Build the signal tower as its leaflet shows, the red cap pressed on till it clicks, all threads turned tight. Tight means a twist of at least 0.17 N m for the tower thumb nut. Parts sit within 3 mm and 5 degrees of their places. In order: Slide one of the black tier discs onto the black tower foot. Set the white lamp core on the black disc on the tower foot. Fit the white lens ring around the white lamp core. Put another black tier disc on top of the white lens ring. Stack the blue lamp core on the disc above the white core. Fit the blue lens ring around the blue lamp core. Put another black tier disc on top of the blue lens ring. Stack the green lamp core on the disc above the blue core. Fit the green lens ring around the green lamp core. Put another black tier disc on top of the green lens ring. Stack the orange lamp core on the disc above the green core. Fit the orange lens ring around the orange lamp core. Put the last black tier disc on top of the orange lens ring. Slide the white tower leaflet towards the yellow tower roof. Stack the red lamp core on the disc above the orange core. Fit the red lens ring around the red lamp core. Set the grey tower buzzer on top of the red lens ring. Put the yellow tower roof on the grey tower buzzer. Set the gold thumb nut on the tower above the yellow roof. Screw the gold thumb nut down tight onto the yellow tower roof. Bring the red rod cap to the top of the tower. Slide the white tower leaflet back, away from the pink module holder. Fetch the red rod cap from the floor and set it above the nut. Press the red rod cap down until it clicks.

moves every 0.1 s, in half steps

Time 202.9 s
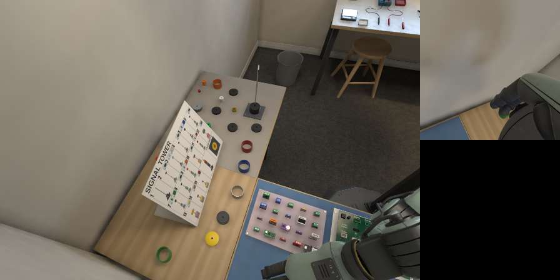C555 R535654256500600500401500484115t519487648i527625649m505626650r484626645e608667292

hold
Rm500498500
Ri497500500m500477498r500488501
Ri495500500m501448482r500451492
Ri493500499m502435455r502429465
Rm502452449r503438437
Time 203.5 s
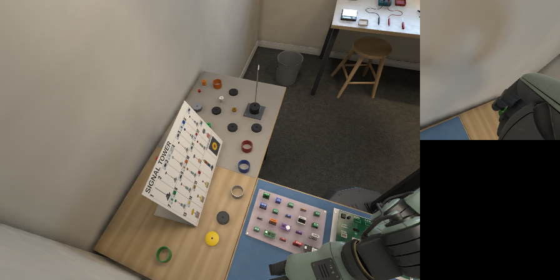C555 R535655256500600500401500484087t519487648i521623649m506564620r484564626e608667292

Rm502478463r503470443
hold
Rm501498492r500500491
Ri499500500m500500494r500500498
R492504510498504500500t500503501i500497500
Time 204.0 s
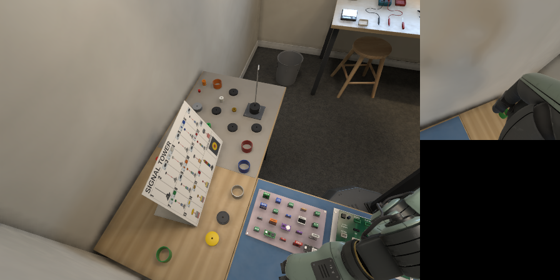C555 R535655256500600500401500484080t520487647i520620650m508552591r486548580e608667291

R482512527496508499500t500507501i500494500
R470530546493514498500t500510501i500491500
R460548561491518498500t500511501i500491500
R455560567490520500500t500511500i500490500
R453566569488522501500t500511500i500489498
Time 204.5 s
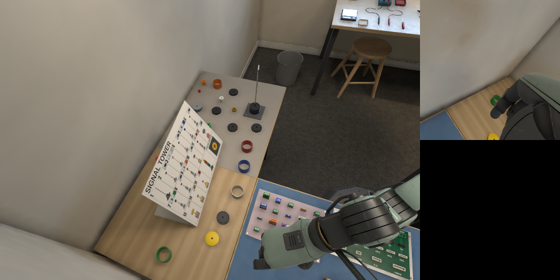C555 R527664269501600493400500498061t520500649i520608650m508553590r486548580e608672301

R455568569488524501500t500510500i500489492
R455568569488526503500t500508497i500492491
R453566569486528503500t500509491i500496492
R453566569486530503500t501508492i500500499
R452566572485530506500t500503502i500495498m500500498r500500498
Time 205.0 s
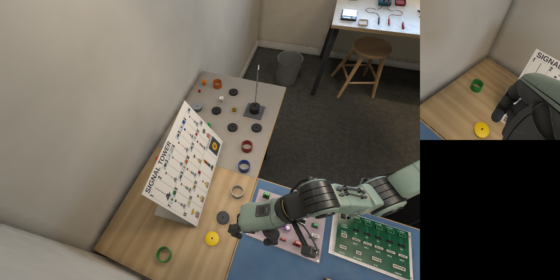C555 R512685289496598480403501525039t520517641i520596641m508553590r486548580e611680314

R452564572485532508500t500497504i501499497m500499500r501500500
R454562573485532508500t500501495r501500500
R454560573487530507500t500503494i500501501r500500501
R452560574489528507500t500508494i500496501m500500497r499501498
R453560575490526509500t500501495i500500499m500501500r499500500
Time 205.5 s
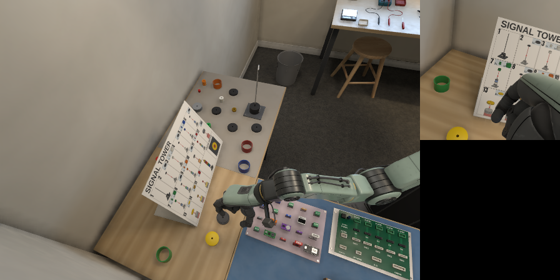C555 R498702309483594470414501551033t521520640i520592639m508552588r486549579e614684324

R456560573490524509500t499501499i500498498m500501500
R457560566492524508500t499502500i500497498m500500498r500500498
R461554553494520508500t500499500i500501500m500500501r500500501
R469546534497514505500t500498498
R482532517499508502500i499504500
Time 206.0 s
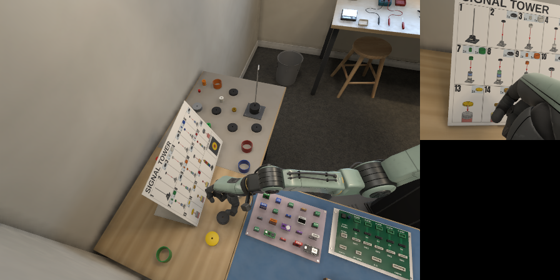C555 R488716323474591467424501565034t520519637i521593638m508553589r486548580e614683329

hold
Ri500501500
hold
hold
R509512502
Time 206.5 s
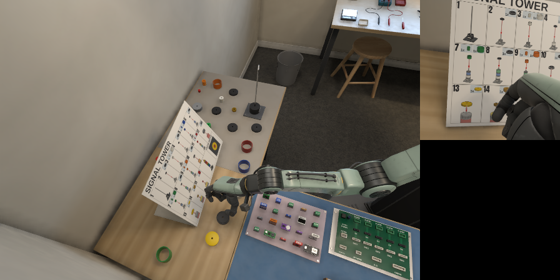C555 R488717324473591468424500565036t520518636i520594638m508553590r486548580e613683329

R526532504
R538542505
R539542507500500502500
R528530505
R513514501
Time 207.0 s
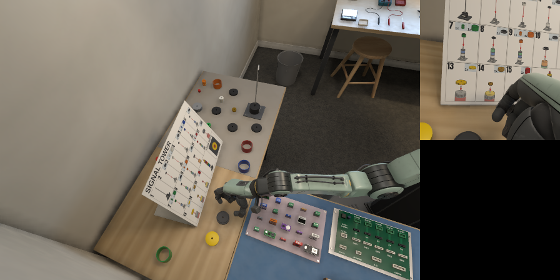C555 R496727325472590468424500565036t520518636i520594638m508553590r486548580e623690330

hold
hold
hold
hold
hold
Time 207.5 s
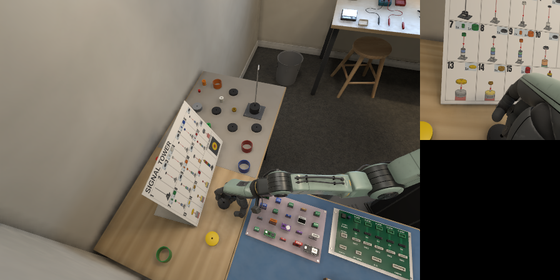C555 R496727325472591468424500565036t520518636i520594638m508553590r486548580e623690330

R509492518500504500500
R520486540500510500500
R534492564500518500500
R542500580500522500500
R545504590500526500500
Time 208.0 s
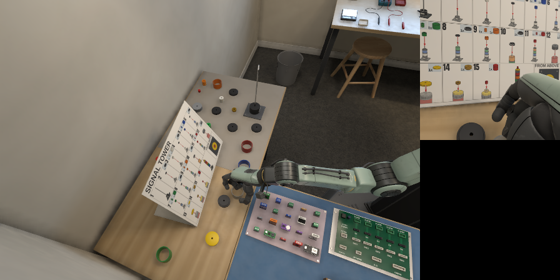C555 R504725341467590472434500576036t520518636i520594638m508553590r486548580e629693333

R547508591500528498500
R548508593500530498500
R548506593500532500500
R548504593502534500500
R548506593502534500500
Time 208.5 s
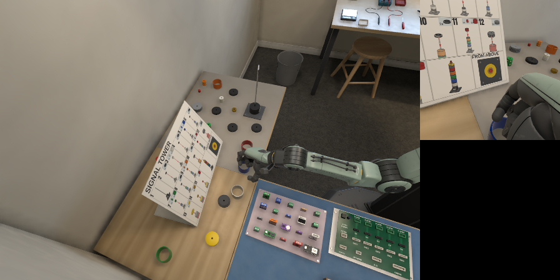C555 R517727367461590482460500591036t520518636i520594638m508553590r486548580e637697338

R546502594502536500500
R548500593500536500500
R547498591500536500500
R547498591501536498500
R547494591501534498500
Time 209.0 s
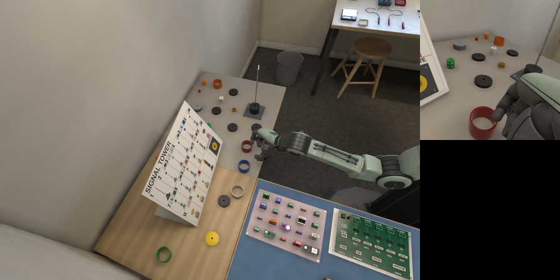C555 R530727393457590496492501600036t520518636i520594638m508553590r486548580e641698342

R547492591502532500500
R549492591502530500500
R549494591501528498500
R546496587500526498500
R541500583500526500500
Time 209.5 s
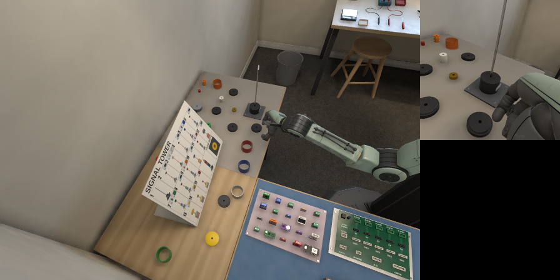C555 R543725418458590507519501598036t520518636i520594638m508553590r486548580e641697348

R530508565502520500500
R517512545502512500500
R508508523502506500500
R501504506
hold
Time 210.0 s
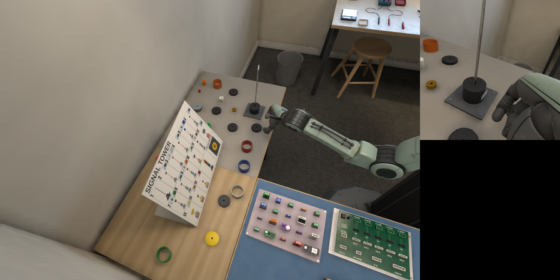C555 R547727427459591511527500596036t520518636i520594638m508553590r486548580e640696351

hold
R485512506
R471526509
R469532510
R471530509
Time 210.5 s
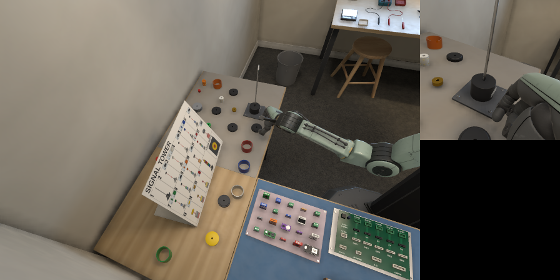C555 R541733429459591511527500596036t520518636i520594638m508553590r486548580e637695352

R477526508
R483522504
R486518503
R490514502
hold
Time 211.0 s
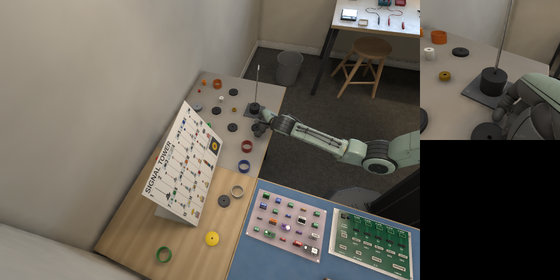C555 R537738430459591511527500596036t520518636i520594638m508553590r486548580e633693354

hold
hold
hold
R499502502t501502497i501498497
R499504502t502505493i502495493
R498504500t502505493i501495493
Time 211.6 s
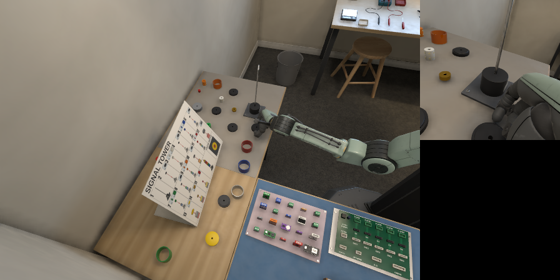C555 R537738430459591511527500596033t521520633i521592634m508553590r486548580e633692354

R498506500t501504495i501496496
R498506500t500503498i500496499
R498504500i500495500
R498502500t500498502i500499500
Rt500502502i501496499m500500499r500500499
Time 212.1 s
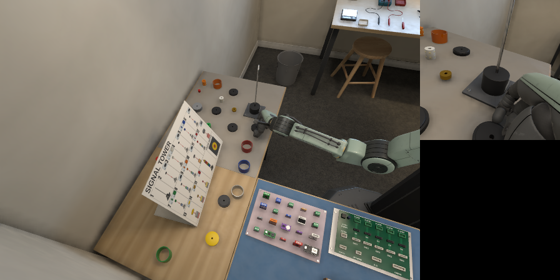C555 R536739430459590511527500596028t522523630i522587631m508553590r486548580e632692354

Rt500506500i501493497m500499496r500500496
Rt500508499i501493498
R500494500t500509498i501492497m500500496r500500496
R500482500t500510496i501491497m500500496r500500497
R500460502m500500496r500500497
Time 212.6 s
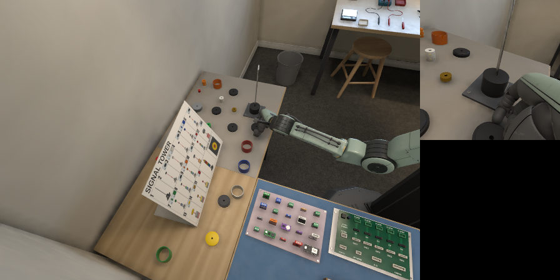C555 R536737430459591511527500596027t522523631i522587630m508552584r486548575e632692354

R503442505m500500496r500501497
R508422515m500500496r500501497
R512408522
R513400530m500500496r500501497
R517398535
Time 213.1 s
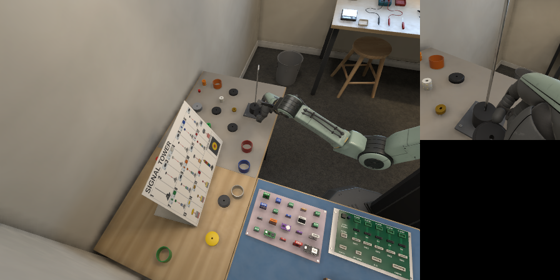C555 R539713436459590512527500596027t522523630i522587630m508552578r486550570e630690358

R517400535
R517402537m500502498r500501498
R518400539
R520402538
R520402538
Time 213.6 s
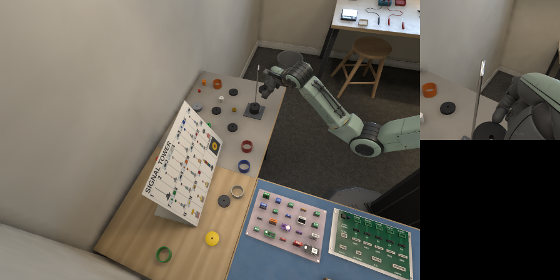C555 R545686446459590511527500596028t522523630i522587630m508554576r486551568e624683367

R518400539
R516404533
R513410528
R510428522
R507448519
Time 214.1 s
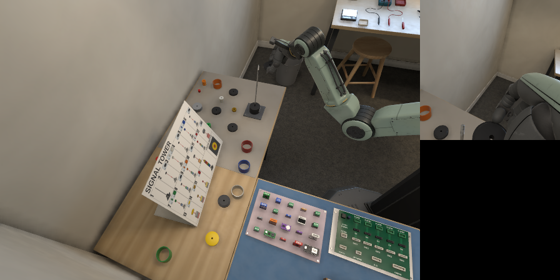C555 R548662454459590511527500596028t522523630i522587630m508554576r486551568e617672378

R502474510
R500492502
hold
hold
R483500506
R464500513498502500500
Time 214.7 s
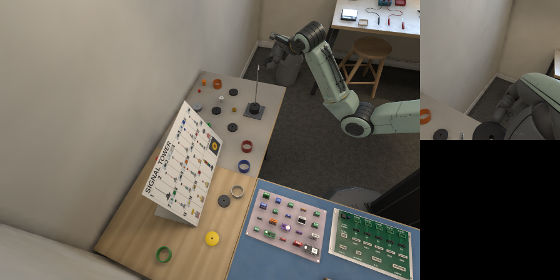C555 R547660456459590511527500596028t522523630i522587630m508554576r486551568e615670380

R456502515
R458500512499500502500
R469500508
R481500507
R491506504
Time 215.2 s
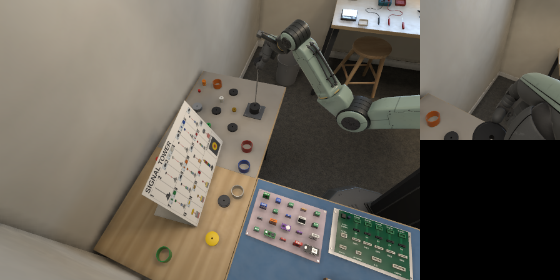C555 R538661459458590510527502596028t522523630i522587630m508554576r486551568e611664382

R498512500500500502500
R500516498
R502514500
R502512500
R500514500
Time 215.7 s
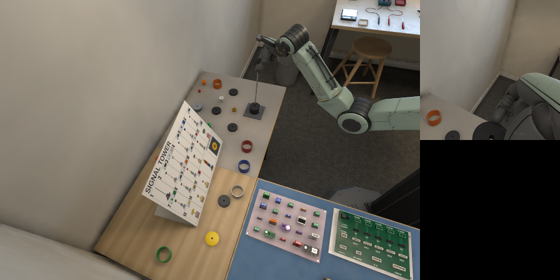C555 R537664459458590510527502596028t522523630i522587630m508554576r486551568e612666381

R500528500
R500542500
R500558500
R500572500
R500584502
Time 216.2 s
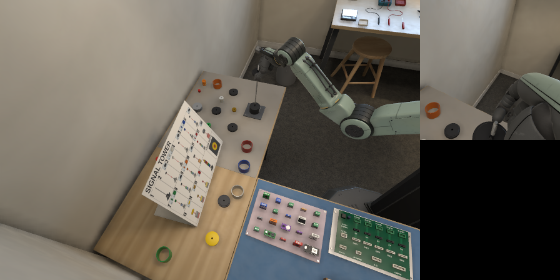C555 R537677459458590510527502596028t522523630i522587630m508554576r486551568e616671378

R500594502
R500600500
R500600500
R500600500
R500596502
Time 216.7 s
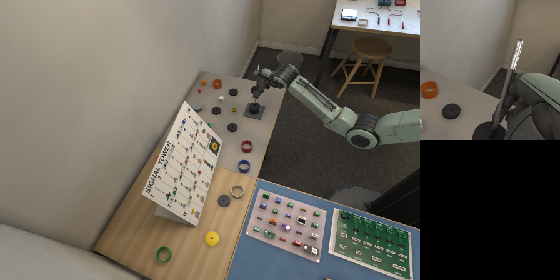C555 R537704459458590510527502596028t522523630i522587630m508554576r486551568e622680373

R500592502
R500584500
R500572500
R500556500
R500536500i502491498r500501499
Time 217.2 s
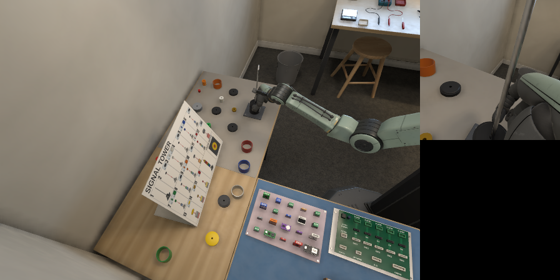C555 R537726459458590510527502596028t522523630i522587630m508554576r486551568e625683370

R500524502
hold
R502504501
hold
hold
R500504500t501509498i500493501
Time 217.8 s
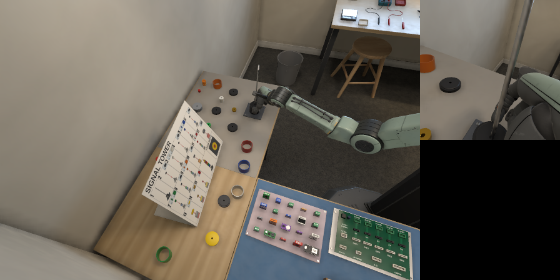C555 R537728459457590511527502596028t522523630i523587631m508554576r486552567e625683370

Rt502503507i498503511m500499502r500499501
Rt500490517i496524518m500499506r500498504
Rt499476518i497534516m500500507r500499506
Rt497470512i499528507m500498510r500500508
Rt499473502m500499509r500499507
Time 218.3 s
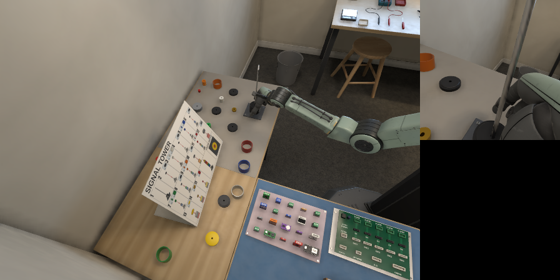C555 R537729459458590510527502596070t520498650i520621650m508552585r486551574e625683370

Rt499485498i501505499r500499506
Rt499493498i500504499r500498504
hold
hold
R500470500502496500500t500506501i500498500
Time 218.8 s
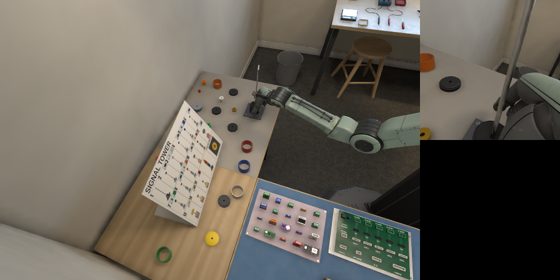C555 R537728459458590510527502596082t520487648i520624649m508552589r486548579e625683370

R502438500504490499500t500510501i500496501
R505416497502484501500t500512501i500493501
R512410491500478500500t500512500i500494500
R524420482500476500500t499511500i499494499
R536440471500476500500t499511500
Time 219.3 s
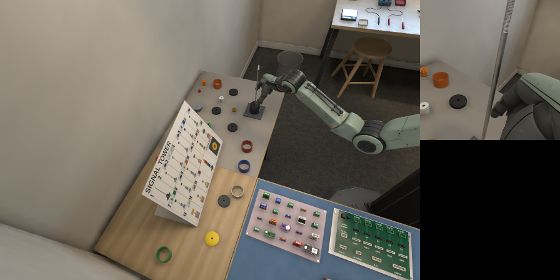C555 R541707456456590505509500600057t519505649i519610652m508552589r486548579e629685371

R543464450500474498500t500511500
R544482429500472498500t500511500i500497499
R530496412500470498500t500510500i500493500
R511504403498470499500t500508500i500490500
R494506409498472499500t500502500i500490500
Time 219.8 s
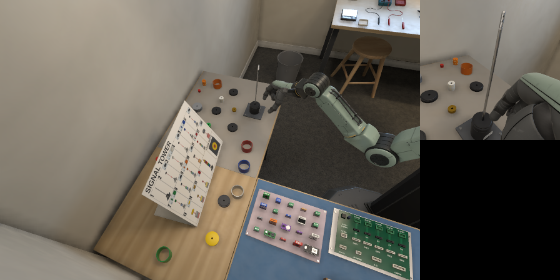C555 R549703434458590493483499599038t519520649i519601650m508552590r486548579e640694362

R485504423500476498500t500501500i500490500
R489502455498486500500t500498500i501500500
Rt500504500i500497500m500500499r500500499
Rt500499500i500498500m500501500r500500501
Rt500502500i500495500
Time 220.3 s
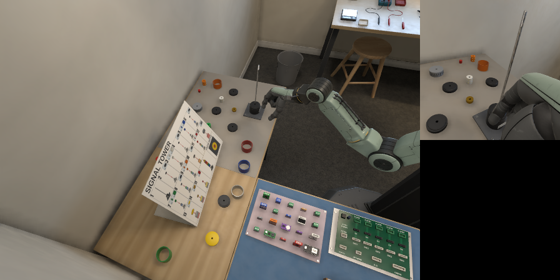C555 R547703426458590489475500597034t519521649i519594650m508553589r486548579e642695358

Ri500499500m500500501r500500501
Rt500506499i500495499m500500499r500500499 B500500498
Rt501500500i500498500m500499500r501500500 B499500490
Rt500504499i500494499m500500499r500500499 B499500479
Rt500498500i499500500m500500501r500500501 B498500469
